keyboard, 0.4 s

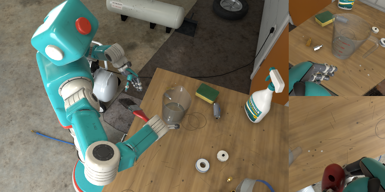R 56 810 403, 5 54 84, -16 84 -53, 9, tips 10 20 82, 13 38 83, 3 38 83, -9 35 81, -18 34 72. L -22 827 576, 7 54 -84, -74 -54 -40, 63, tips 10 8 81, 14 -69 82, 3 -70 83, -8 -70 80, -19 -69 68. Camera 1883, 2 83 55, 100 -3 0

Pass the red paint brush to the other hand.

R> a11 f33 s17 i2 e8 j9 x9 index 0 1 1 L> d4 r9 s32 i2 e3 j7
